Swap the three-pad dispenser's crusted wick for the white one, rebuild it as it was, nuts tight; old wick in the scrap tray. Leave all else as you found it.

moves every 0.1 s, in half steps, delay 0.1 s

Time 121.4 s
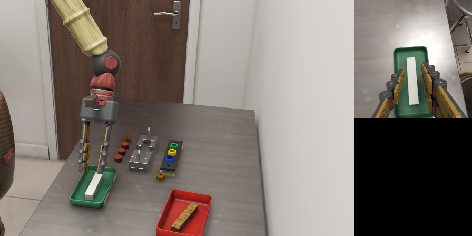C526 R459669507493587451401500514033e399527554

hold
R500508500500498500500
R500518500500496500500
R500528500500496500500
R503530499500496500500
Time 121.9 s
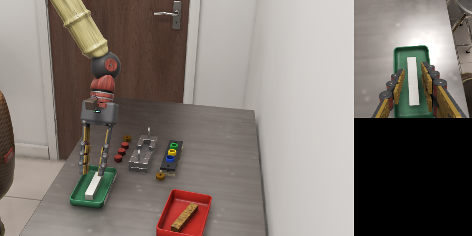C526 R459672506493587451401500513033e401529554

R502526501500496500500
R500518500
R496512500
R496508500
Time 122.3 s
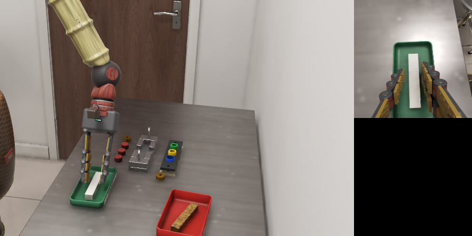C526 R460678506494587450401499511033e404532554

hold
hold
R500496500498500499485
hold
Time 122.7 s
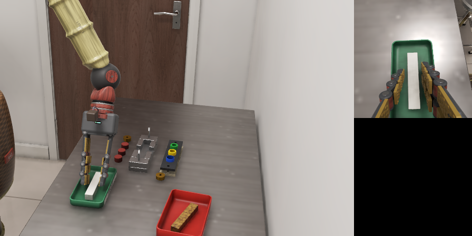C526 R460679506494587450401500511033e404533554

hold
hold
hold
hold
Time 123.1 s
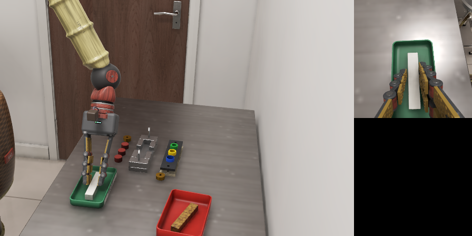C526 R460679506494586450401500511021e404533554

hold
hold
R498486499
R497472501
R497446501
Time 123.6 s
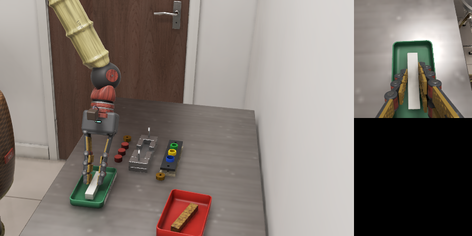C526 R460676506495586450401500511021e403531554

R498428504
R507414513
R513414526
R529428543
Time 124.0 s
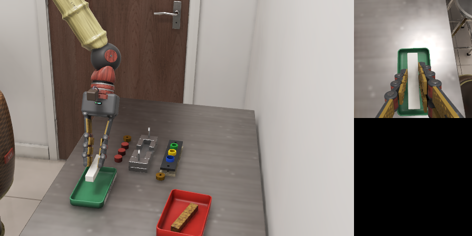C526 R461661509495586450401500511021e395523557

R538448559502502501500
R549468574
R555482582500502500500
R557494588500502500500
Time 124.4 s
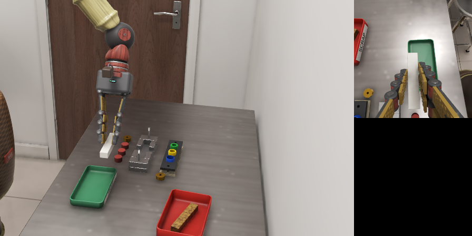C526 R472653523494586450401500512021e398522564

R556498590
R555502587501502498500
R554510581501502498500
R546528570
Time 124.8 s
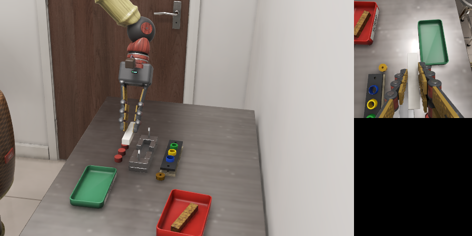C526 R485655544493586450401500513021e407527572

R537546558
R525558538
R515560522501502498500
R504548509
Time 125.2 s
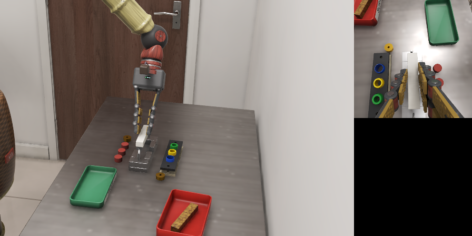C526 R491667552493586450401500515021e416537577

R499530502
R496512498
hold
hold
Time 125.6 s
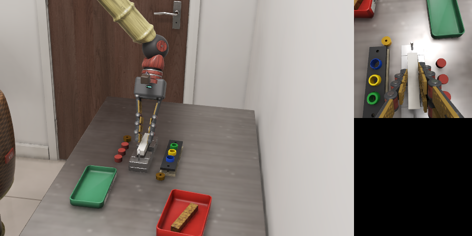C526 R491670552493586450401500514021e417539577

hold
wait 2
R497496496
hold
hold
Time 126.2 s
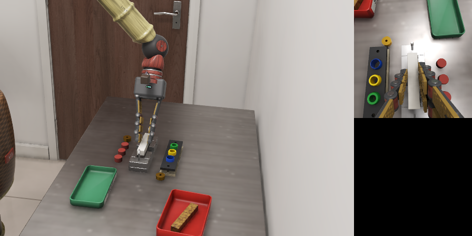C526 R491670552493586450401500514021e417539577

hold
R498498499500498500500
R496500498
R495500497500496500500
R495498497500496500500
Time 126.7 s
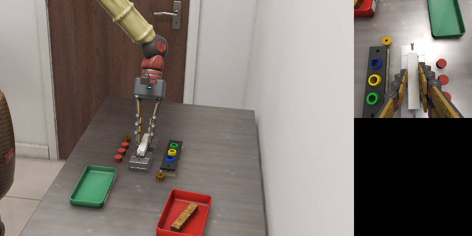C526 R490671552494586450401500513021e417539577

R496500498
R496504498500498500500
R498506499
R498506499
